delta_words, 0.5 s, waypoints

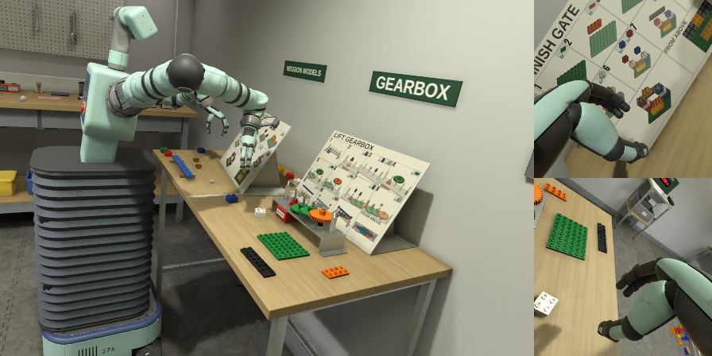R -21 304 1066, 0 100 0, -12 0 -99, 46, tips 13 10 104, 20 69 105, 5 68 105. L -180 313 1545, 0 100 0, -100 0 -3, 46, tips 13 -10 105, 20 -69 105, 6 -69 106. Base. Camera 466, 4 30 95, 99 -13 0

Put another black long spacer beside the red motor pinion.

R right 2 down 2 near 4 tipaway 0 open 1t500500500i500500500m500500500 L right 2 down 2 away 18 tipaway 0 open 1t500500500i500501500 B500504500
